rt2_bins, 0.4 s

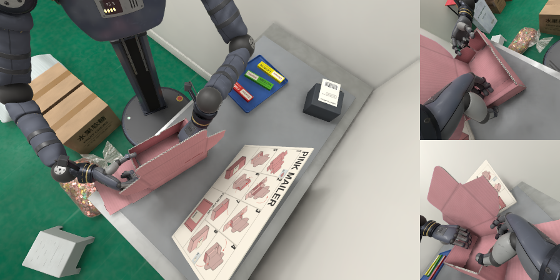R 497 -149 931, -13 98 -17, 99 13 2, 47, tips 21 5 124, 15 90 124, 6 43 75, -10 40 66, -21 39 60. L 481 59 901, 11 23 -97, -17 96 22, 33, tips 15 -24 123, 22 -72 125, 4 -72 125, -12 -69 122, -28 -71 109. Camera 716 -47 1617, -28 21 -94, 44 90 7

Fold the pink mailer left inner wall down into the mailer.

0 128 128 128 128 128 128 130 128 128 127 128 127 128 128 128 128 128 128 128 128 128 128 130 132 121 119 127 128 184 128 127 128 128 130 128 128 129 128 128 129 128 128 129 128
